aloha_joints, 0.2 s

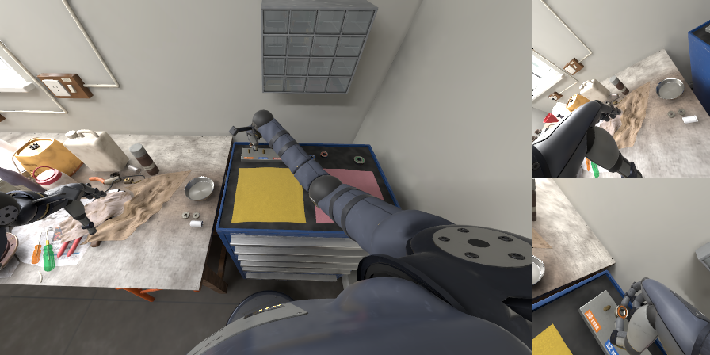R joints 47 10 -24 62 15 -68 16, 720 -179 1019, -1 0 -100, 100 1 -1, 11, tips 17 28 106, 18 65 108, 6 45 64, -10 41 58, -22 41 52. L joints 18 50 -6 120 43 -87 26, 504 336 1125, 0 0 -100, -100 0 0, 96, tips 15 12 123, 21 -106 124, 4 -106 125, -13 -107 122, -28 -104 102. Torso joints 873. Base. Head -20 52. Camera 122 -26 1577, 58 -21 -79, -34 -94 0
[0.309, 0.866, -0.110, 2.093, 0.746, -1.522, 0.457, 1.00, 0.015, 0.012, 0.123, 0.021, -0.106, 0.124, 0.004, -0.106, 0.125, -0.013, -0.107, 0.122, -0.028, -0.104, 0.102, 0.818, 0.174, -0.425, 1.079, 0.257, -1.182, 0.287, 0.12, 0.017, 0.028, 0.106, 0.018, 0.065, 0.108, 0.006, 0.045, 0.064, -0.010, 0.041, 0.058, -0.022, 0.041, 0.052, 0.873, 0.000, 0.000, 0.000, -0.349, 0.906]

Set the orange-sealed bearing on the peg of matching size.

[0.311, 0.866, -0.110, 2.095, 0.747, -1.526, 0.459, 1.00, 0.015, 0.012, 0.123, 0.021, -0.106, 0.124, 0.004, -0.106, 0.125, -0.013, -0.107, 0.122, -0.028, -0.104, 0.102, 0.848, 0.152, -0.434, 1.019, 0.258, -1.146, 0.282, 0.07, 0.017, 0.030, 0.105, 0.018, 0.060, 0.106, 0.006, 0.045, 0.064, -0.010, 0.041, 0.058, -0.021, 0.041, 0.052, 0.872, 0.000, 0.000, 0.000, -0.349, 0.906]
